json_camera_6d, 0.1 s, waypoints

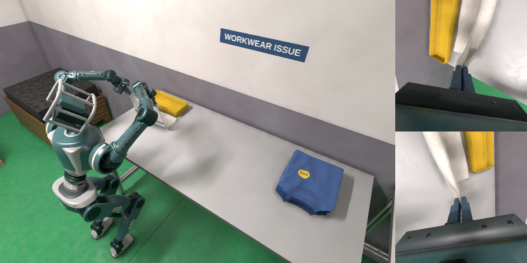R -287 -184 1520, 30 39 87, 51 -84 20, 4. L -491 -279 1624, 30 36 88, -49 85 -18, 4. Base. Camera 1923, 0 -75 -66
{"right": {"position": [-0.287, -0.184, 1.520], "rotation": [-0.808, -0.386, 0.445, 0.510, -0.837, 0.200], "gripper": 0.004}, "left": {"position": [-0.491, -0.279, 1.624], "rotation": [0.819, 0.375, -0.434, -0.489, 0.853, -0.185], "gripper": 0.004}, "base": [0.000, 0.000, 0.000]}

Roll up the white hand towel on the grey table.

{"right": {"position": [-0.322, -0.107, 1.523], "rotation": [-0.808, -0.381, 0.449, 0.555, -0.746, 0.367], "gripper": 0.006}, "left": {"position": [-0.525, -0.200, 1.628], "rotation": [0.820, 0.374, -0.434, -0.537, 0.766, -0.353], "gripper": 0.000}, "base": [0.001, 0.000, 0.000]}
